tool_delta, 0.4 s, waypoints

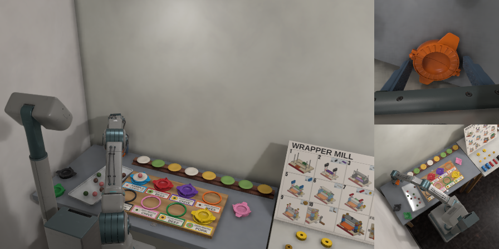R -361 1049 1648, -3 99 15, -98 0 -18, 88. Base. Camera 1071, 2 46 89, 100 -3 0

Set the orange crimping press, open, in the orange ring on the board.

R500500500500500500484 B500500500
